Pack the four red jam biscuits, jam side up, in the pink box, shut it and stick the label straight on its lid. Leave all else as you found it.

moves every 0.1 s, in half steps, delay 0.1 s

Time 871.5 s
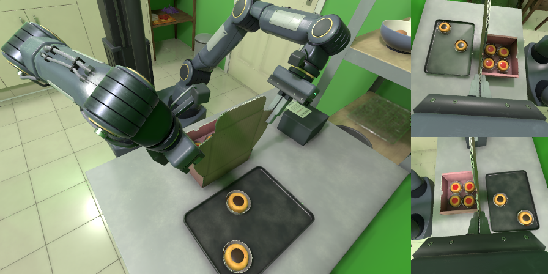C546 R501593324544585529554501416002e417554359 L546593358459585466435499576002e537553448

R491502520500558500500 L485502515500442500500
R493502520500558500500 L483502511500442500500
R495502520500558500500 L481502511500442500500
R495502522498560500500 L479502511500442498500
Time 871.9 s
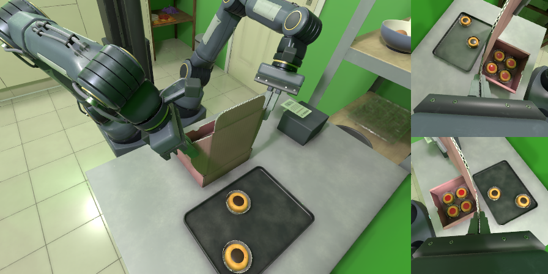C546 R499593328554584506513499401002e406547373 L542593361479584451409501541002e528547463

R497504522498558500500 L480504509500444498500
R499504522498556498500 L480504507498444498500
R501504522496554498500 L478504507496446498500
R501506522496554496500 L476506507496446498500
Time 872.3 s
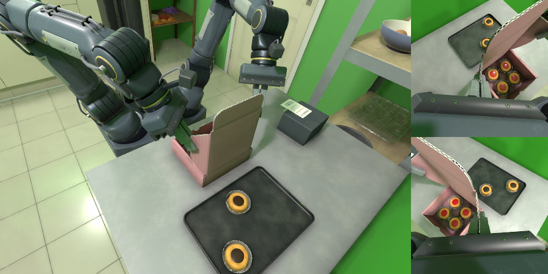C546 R499593333553582481470497405002e399545383 L538593362503582443400503498002e522544472

R501508524496554494500 L476506507494446498500
R501508524494554492500 L476508505492448498500
R501510524495550490500 L476510505488452497500
R501512522495544488500 L476512507486456497500
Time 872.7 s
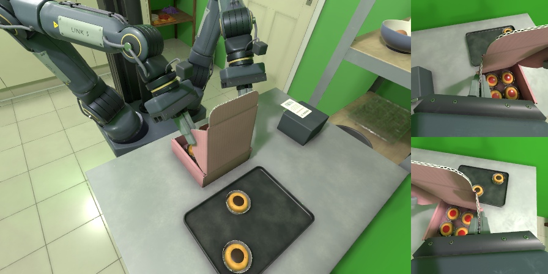C546 R499594338547576456434497425002e396545386 L533594363529577442409503459002e519544475

R499514522491538486500 L478514509482462497500
R495516522489532483500 L477518511480468495500
R493520522485522481500 L479520513478478491500
R491522520483512483500 L483524515479488489500
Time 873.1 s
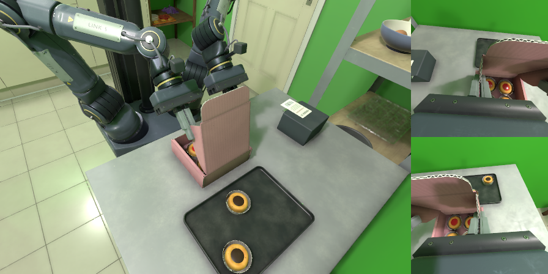C546 R498597343545563437418501442002e395545387 L529597365547563439421499438002e517543476

R489524517481506485500 L485524517481496487500
R489524515481502485500 L487526515481498487500
R489524513481500487500 L489526513483500487500
R490522509483498489500 L491524514485504485500
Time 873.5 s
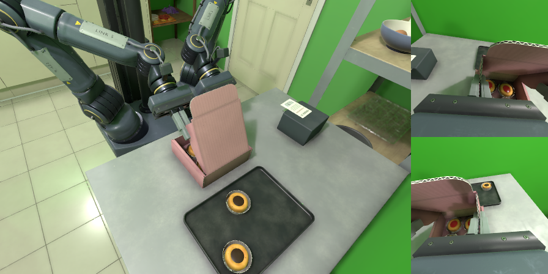C546 R496601346551545427418503443002e393545388 L526601369555546430422497437002e517543478

R492522508480496491500 L493524512487504485500
R492520508482496493500e510504495 L495524510489504485500
R494518506484496495500e512504495 L498520508491504488500
R496514504488496497511 L498518506495504490500
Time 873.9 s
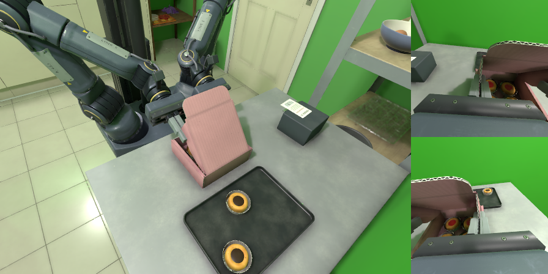C546 R494606348557530424420500440002e395546387 L525605371557530423420500440002e517544476

R498508502494498500500 L500510502498502494500
L500506500
hold
hold
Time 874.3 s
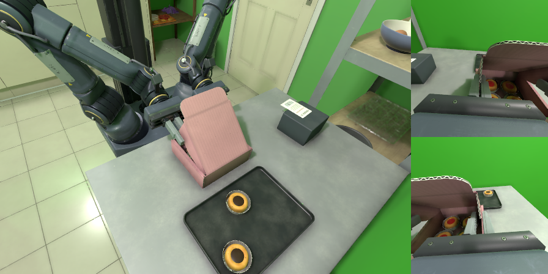C546 R493607348558527423421499439013e396545387 L525606372557526422419501441002e516544474

hold
R485500519
R472502535
R469502524 L500502500502500502500
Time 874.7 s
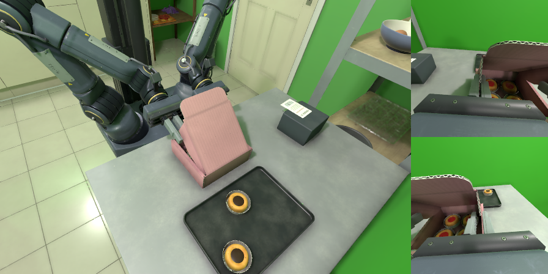C546 R490607352558528423421499439013e393546388 L525606372557527422419501441002e516544474

R468500502500498502512
R463494478504484508500
R456488464507468514500e374550574
R463486474505470510500e406542567 L500502498
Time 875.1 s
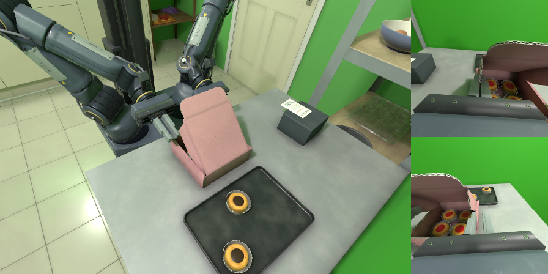C546 R482606348565533432428496430013e375552398 L525606372557526422419501441002e516544474

R484488491502484504500e467516548
Re504496536
Re514492531
Re514492531
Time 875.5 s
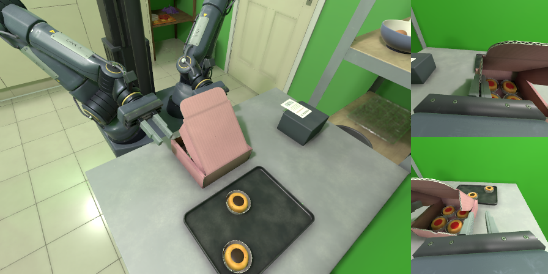C546 R480605347569535437434495425025e372553407 L525606372557527422419501441002e516544474

Re516492531
Re516492531
Re516494531
Re518494531
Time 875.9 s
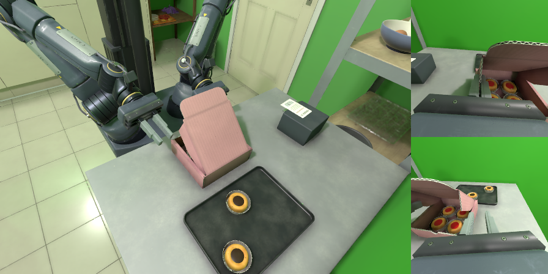C546 R480605347569535436434495425025e375552414 L525606372557527422419501441002e516544474

Re518494531
Re519496529
Re519496527
R502494498504490502529e518498535
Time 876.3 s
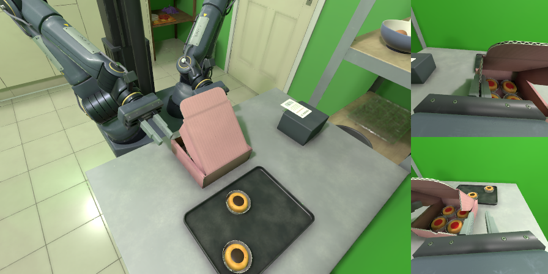C546 R480605347569535436434495425025e379551421 L525606372557527422419501441002e516544474

R502480496507470510500
R500468494509454518500
R500460496509444522500
R502458498511438525500
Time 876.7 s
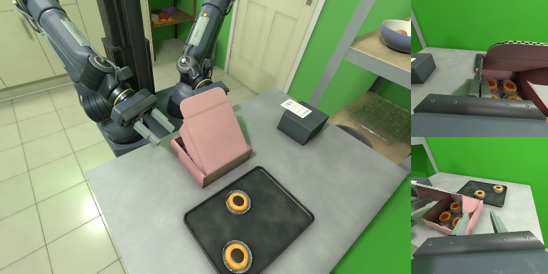C546 R481598346580547462460494408054e385549425 L525606372557527422419501441002e516544474

R502456500513436525500
R502456500513436525500
R512458503513436525500
R526460505513434527500
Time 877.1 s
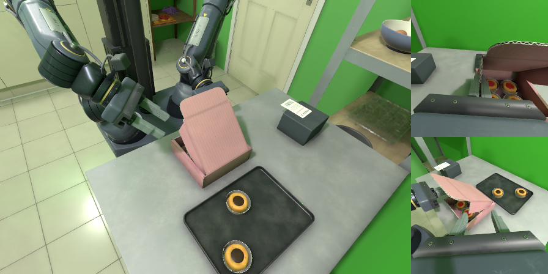C546 R481589346577564506508499400054e389545405 L525606372557527422419501441002e516544474

R548464508513434527500
R568468509513438525500e567524333
R573478518511446521500e593524375
R570488532509458516500e602516427
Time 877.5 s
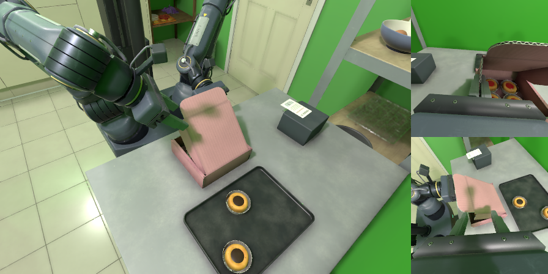C546 R494583347551575542550514415054e404549372 L524606372557527422419501441002e516544474

R556500547506476508500e565504477 L502502500
R539512552
R514522545
R492528530
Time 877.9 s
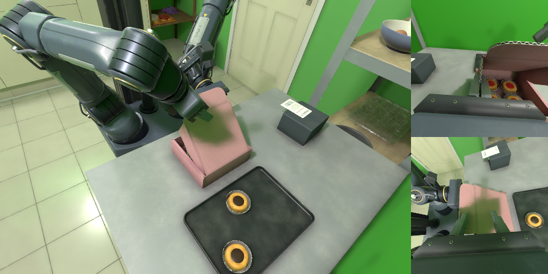C546 R503585357543575549559518421054e412549370 L525607372557527422419501442002e516544474

R489536517
R496542506
R504542494
R511538485
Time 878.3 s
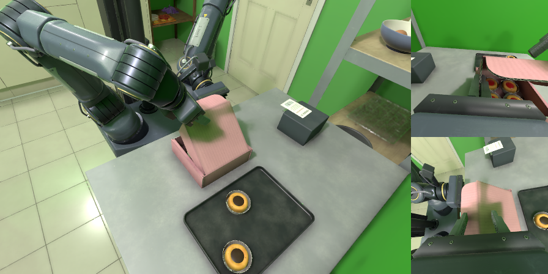C546 R502592359544575550559518421055e410549371 L525607371556527422419501442002e516544474

R513532485
R509526488
R506518492
R502510496
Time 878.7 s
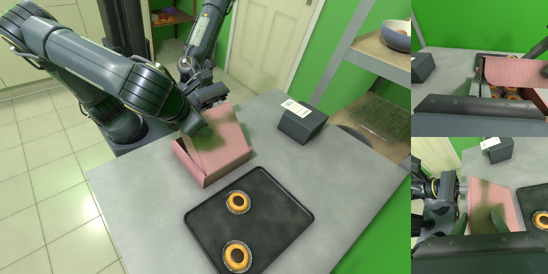C546 R504597356544575550559518421055e412549369 L525607371557528422419501441002e516544474

hold
hold
L498498502500500500511
hold
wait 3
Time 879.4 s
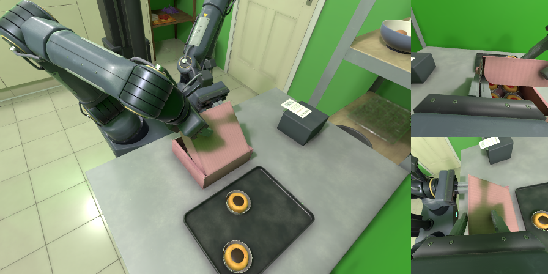C546 R504597356544575550559518421055e412549369 L525607371557527422419501441005e516544474

hold
L493500510
L481502527
L480502539
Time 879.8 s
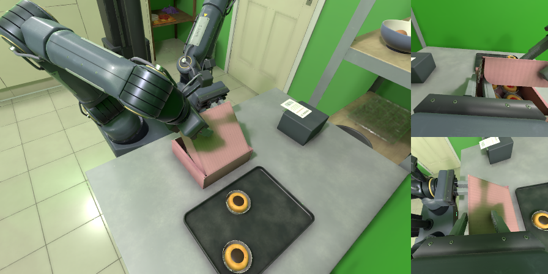C546 R504597356544575550559518421055e412549369 L524607373557528422419501441013e517544476

L496502536
R498504502498500500500 L520496533
R498508504496500498500 L550484541
R496512506492500496500 L566478549500500500522
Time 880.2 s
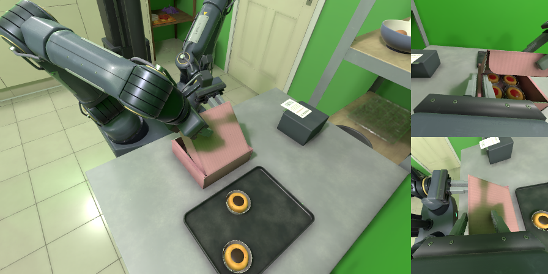C546 R504598356544575549559517421055e411549370 L525606381556528422419501442013e519547488

R493518510488500493500 L563476559
R491524512486500491500 L551478559
R489526513483500489500 L538484548
R489528511483500489500 L524490531
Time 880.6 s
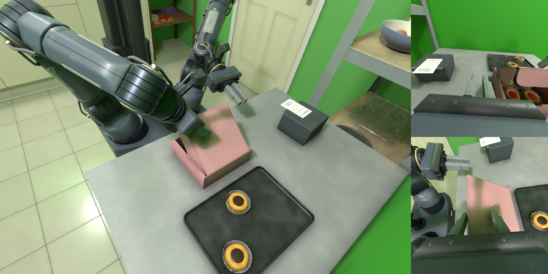C546 R502602358549576542560505420056e406548375 L538602393556527422419501442017e520557511

R489528511485500489500
R491528510487500489500 L502500504
R494526508486500491500
R494524506488502493500
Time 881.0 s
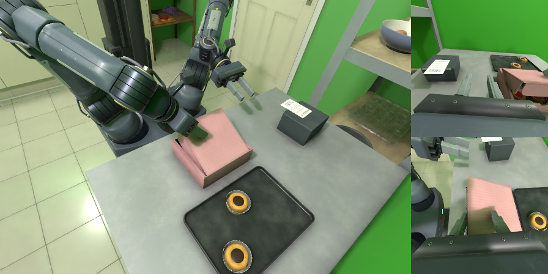C546 R501607361557576532560490420056e401546380 L540601396557528422419501442035e519558514

R496520504490500493500
R496518502490500493500
R498518502492500496500
R498512500494500498532
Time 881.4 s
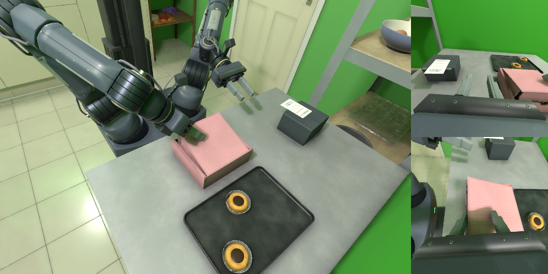C546 R500611362561575526559480422056e398546382 L540601396557528422419501441035e519558514

R498506500
hold
hold
R500498500
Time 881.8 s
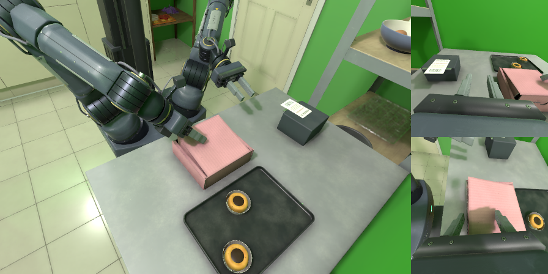C546 R500613362561575525558478422085e398546383 L540601396557528422419501441035e519558513

hold
hold
hold
R498510500
R498518500502500500500
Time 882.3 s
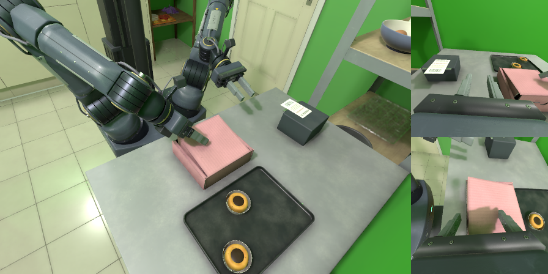C546 R500613361561575525558478422087e398546382 L540601396557528422419501441035e519558513

R498518500504500502500
R498518500506500504500
R498516500506500504500
R500514500
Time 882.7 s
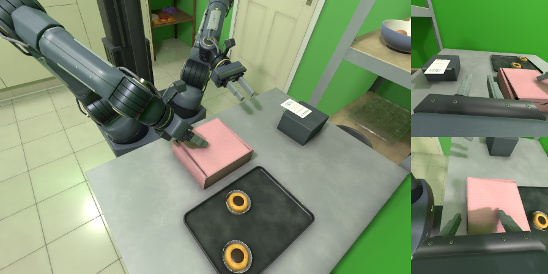C546 R500616362560575527559481422087e400546381 L540601396557528422419501441035e519558513

R500512500502502502500
R498510500
hold
hold
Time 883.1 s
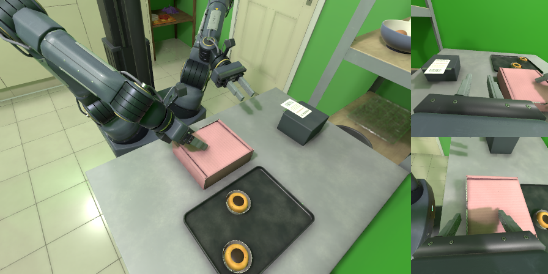C546 R500618362560575527559482421087e400546380 L540601396557528422419501441035e519558513

R498496500502500502500 L508496504507506490500
R498484500 L518496507511514481500
R500470500 L525494511515520473500
R498462498502500500460 L529494516518524467500
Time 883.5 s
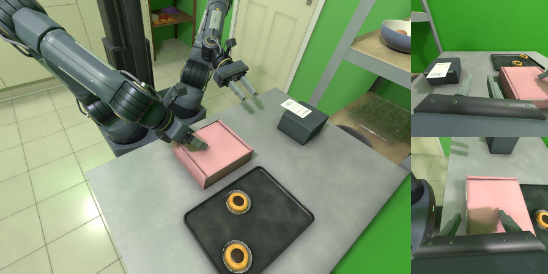C546 R499616361560575528559483421087e399546381 L543601396554527420416513448035e517562519

R497458488502498500460 L533492518520526465500e480528541
R497460478504496502460 L533494518520526463500e472520531
R496464468508496502460 L535494516520526461500
R494470464508494502460 L533498516520526463500
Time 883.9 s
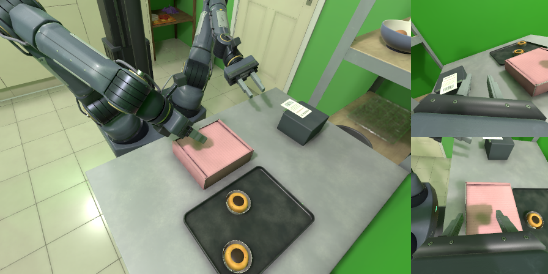C546 R499607358558575531561485422062e400547380 L550600400545526414415543469035e511565525

R494472460508494502460 L535500518520526463500
R494474460510494501460 L535504518520526463500
R494474458510494501500 L537508518520526463500
R494474460508494502500 L537512520520526463500
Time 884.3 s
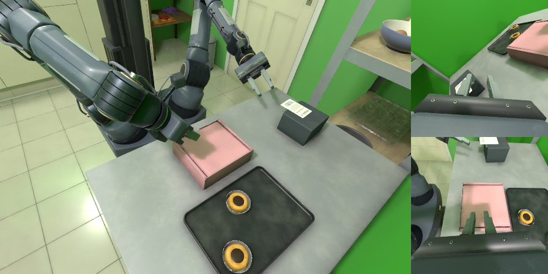C546 R498601349556573539564491424004e405548373 L559600404535528411428569494035e502560521

R496474460508494502500 L539516522522526463500
R494476462508494502500 L541520522522526463500
R494478466508496500500 L541522520520526463500
R495482474506496500500 L537520520518524467500e529494485
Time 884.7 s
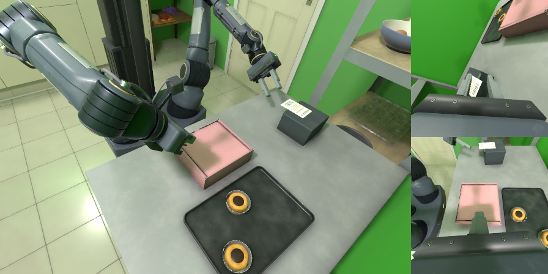C546 R497595340552572546568497426000e410551367 L568604408525535410451585519035e505557516

R497486480504496500500 L531516518515518473500
R499490488504498500500 L521510511511512481500
R496496496 L510504507505506490500
R498498500
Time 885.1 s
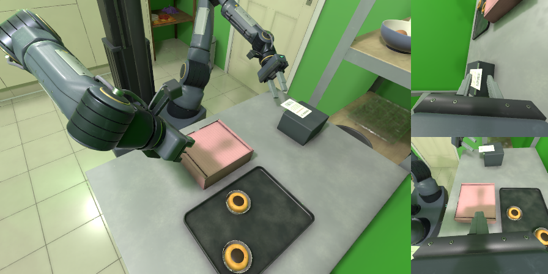C546 R497593336551570549569500428000e412552363 L574608411521540411470590533035e509556514

L498498502500500500500
hold
L500500498
L511504487
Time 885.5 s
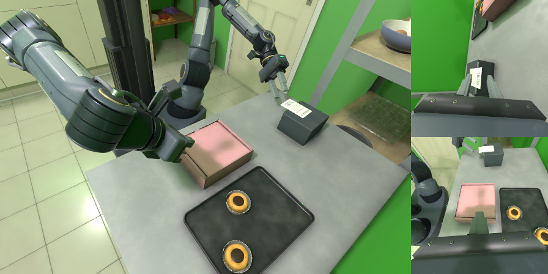C546 R497593336551570549569500428000e412552363 L574608411520540410471590533035e509556514

L523506475
L528508469
L523506473
L515502485500500498500
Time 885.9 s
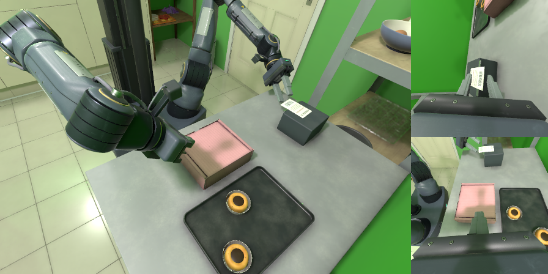C546 R497593336551570549569500428000e412552363 L579610406520540411471590533035e516553506

L504500496
hold
L498498502500500500465
hold
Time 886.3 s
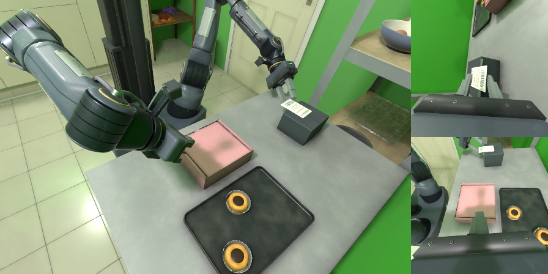C546 R497593336551570549569500428000e412552364 L580610405520540411471590533035e516552504

hold
hold
hold
hold
hold
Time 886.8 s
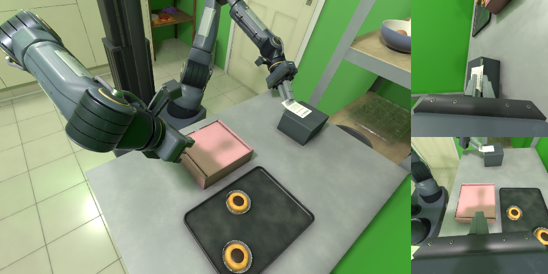C546 R497593336551570549569500428000e412552364 L580610405520540411471590533000e516552504

hold
hold
hold
R500500502 L492476508500500500500
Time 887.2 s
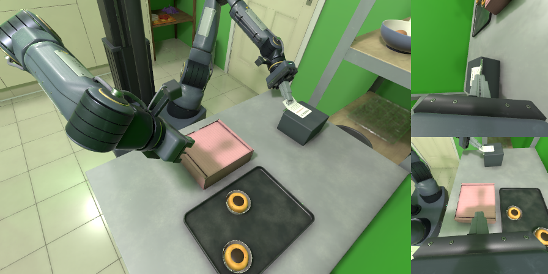C546 R497593336551570549569500428000e412552364 L580610405520540410471590533000e516552504

R502502504 L481452513
R502502508 L464440508500500500500
R504504508 L444440491
R506504506 L432462464502502502500
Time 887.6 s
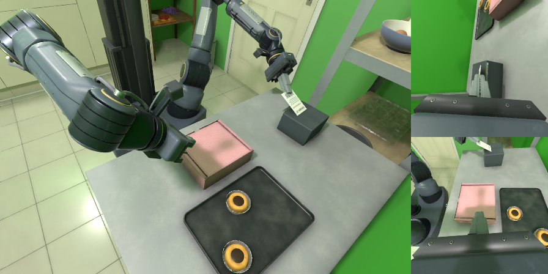C546 R497594337551570549569500428000e412552364 L575600406520540411471590533000e508554511

R506506506 L425486444502504502500
R508508508 L421500434
R507508510 L419502434500502502500
R507506512 L421502436502504502500
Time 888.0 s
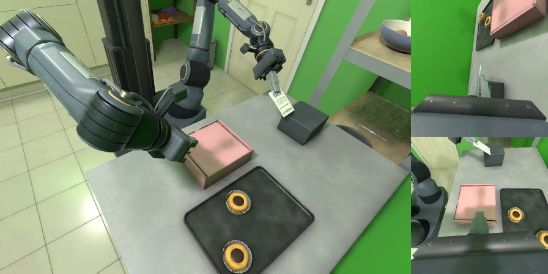C546 R499595338551570549569500428000e413552364 L559597393518541411471589535000e507552508

R509508512 L421502434e498480462
R509508510 L421502436502504502500e494478456
R507506510 L425502438
R505504510 L437500449
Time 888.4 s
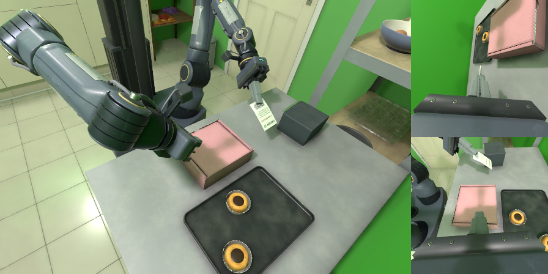C546 R501597340551570549569500428000e413552364 L542598378516543411470588538000e507548499

R506504508 L448498459500502500500
R504502506 L454498464500504502500
R502502504 L456498466
R502502504 L458498468500502500500
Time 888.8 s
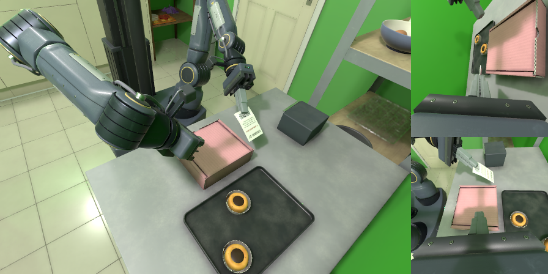C546 R503598341551570549569500428000e414552364 L531598369514544411470587538000e506545492

R502502504 L460498468
R502502504 L461498470502502500500
R502502506 L455502470
R504500506 L438506465500504500500
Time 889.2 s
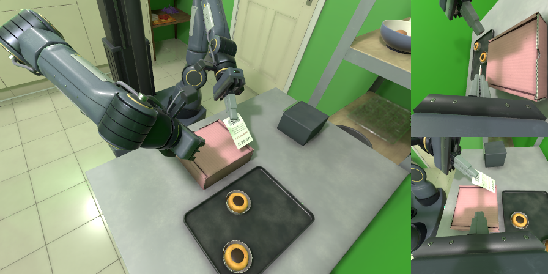C546 R503599342551570549569500428000e414552364 L523598362514545412470587539000e500543484

R504500504 L427510470500504502500
R502502504 L442514499
R502502506 L467514522
L485508521
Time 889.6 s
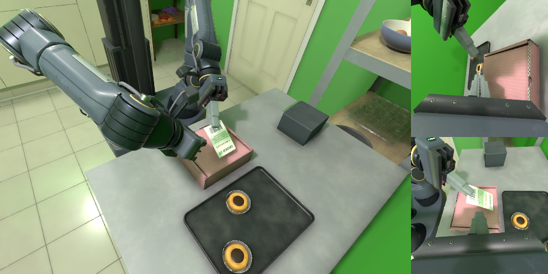C546 R504600343551570549569500428000e414552364 L510601358512545411470587540000e493542481

hold
hold
hold
R507508510 L498512504
